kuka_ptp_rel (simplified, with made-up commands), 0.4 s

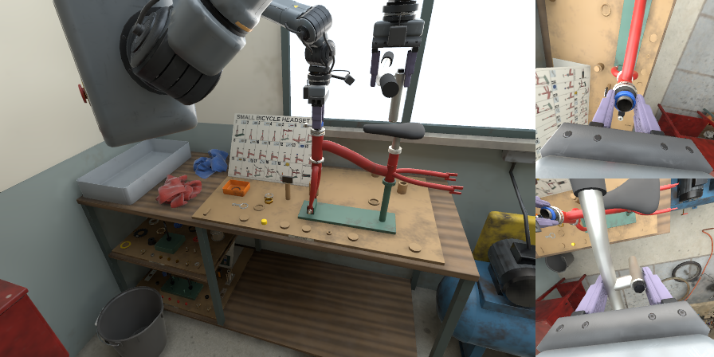R joints 138 30 -131 96 -73 38 -73, 515 -240 539, 0 0 -100, 64 -77 1, 61. L joints 111 3 -118 84 -65 23 -58, 508 1 374, 0 0 -100, -76 -65 0, 35. Torso joints 522. Base. Camera -79 -694 698, 42 75 -50, 85 -52 -6

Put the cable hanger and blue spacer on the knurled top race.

R: GRIP(51.0)
L: PTP_REL {A1 -0.52, A2 -0.05, A3 -0.20, A4 -0.04, A5 0.32, A6 -0.53, A7 0.06}
L: GRIP(46.8)
